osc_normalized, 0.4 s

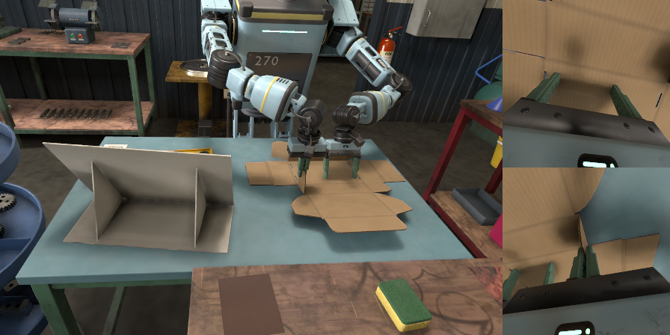R 540 -11 63, -4 0 -100, -6 -100 0, 3. L 499 149 17, 31 -2 -95, -8 -100 0, 94. Base. Camera 1365 -362 627, -83 18 -53, 18 98 6

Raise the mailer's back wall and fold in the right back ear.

[-0.169, 0.008, -0.029, -0.003, -0.144, -0.002, 1.00, 0.000, 0.000, 0.000, 0.000, 0.000, 0.000, -0.73, 0.000, 0.000, 0.000]
